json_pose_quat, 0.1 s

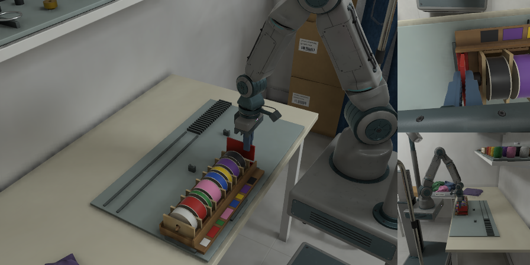R 384 74 111, -1 0 -100, -10 99 0, 5. Base. Camera -146 1001 897, 51 -65 -57, -79 -61 -2
{"arm": {"position": [0.384, 0.074, 0.111], "rotation": [0.003, 0.050, -0.999, 0.000], "gripper": 0.005}, "base": [0.000, 0.000, 0.000]}

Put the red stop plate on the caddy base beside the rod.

{"arm": {"position": [0.385, 0.074, 0.094], "rotation": [0.002, 0.051, -0.999, 0.000], "gripper": 0.000}}
